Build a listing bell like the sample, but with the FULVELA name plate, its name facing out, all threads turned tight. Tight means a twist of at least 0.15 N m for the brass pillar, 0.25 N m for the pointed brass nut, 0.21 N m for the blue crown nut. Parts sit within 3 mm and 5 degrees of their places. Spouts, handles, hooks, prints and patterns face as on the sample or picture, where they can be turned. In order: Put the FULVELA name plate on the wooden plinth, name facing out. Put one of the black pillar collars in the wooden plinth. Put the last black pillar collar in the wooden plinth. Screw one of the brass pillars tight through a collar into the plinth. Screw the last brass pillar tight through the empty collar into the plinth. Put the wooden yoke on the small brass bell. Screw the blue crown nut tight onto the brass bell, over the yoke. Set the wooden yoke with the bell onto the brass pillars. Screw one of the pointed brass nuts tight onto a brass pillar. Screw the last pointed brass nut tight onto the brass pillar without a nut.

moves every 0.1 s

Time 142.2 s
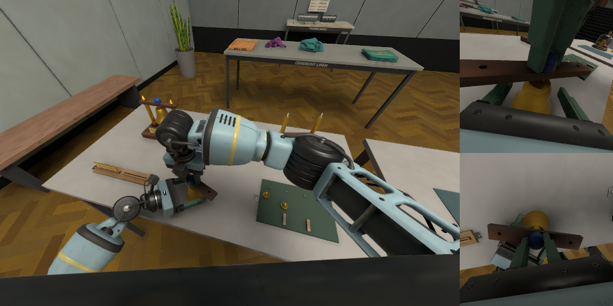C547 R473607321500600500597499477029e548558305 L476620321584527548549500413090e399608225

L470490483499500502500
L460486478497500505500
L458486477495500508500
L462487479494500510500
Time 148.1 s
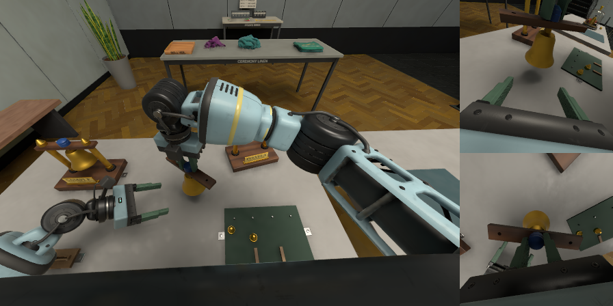C547 R473590320500600499597499477029e548546306 L452612307577546544550499414090e377587212

hold
hold
hold
hold
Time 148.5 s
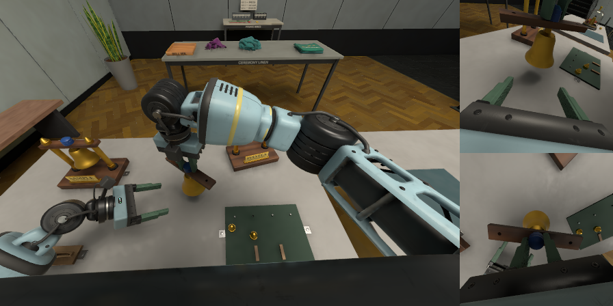C547 R473590321500600499597499477029e548546307 L452612307577546544550499414090e377587213

hold
hold
hold
hold
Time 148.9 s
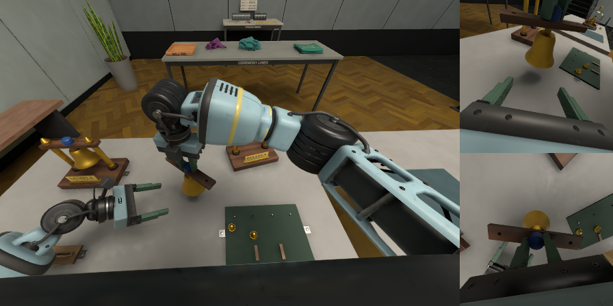C547 R473589321500600500597500477029e548546307 L452612307577546544550499414090e377587213

hold
hold
L498493503499499501500
L496486507499497502500
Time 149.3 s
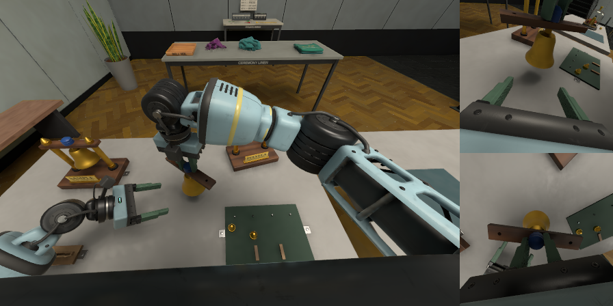C547 R473589321500600500597500477029e548546307 L451611308576547544551499414090e376586214

L492475512498495503500
L489466517497494504500
L486456521496493505500
L485451523495491506500
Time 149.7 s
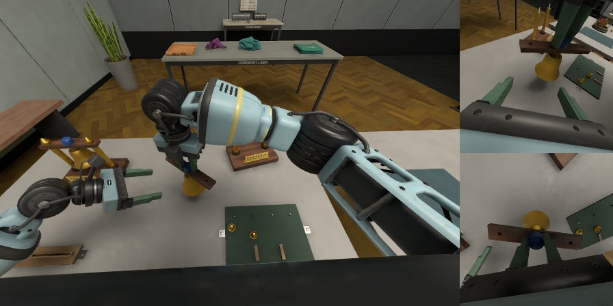C547 R473589321500600500597500477029e548546307 L447597315569553549558498419090e372579221

L484449524496490506500
R501498501 L484451524496490505500
R508497504500497500500 L485455522496491505500
R516496510500493500500 L487460519497492504500
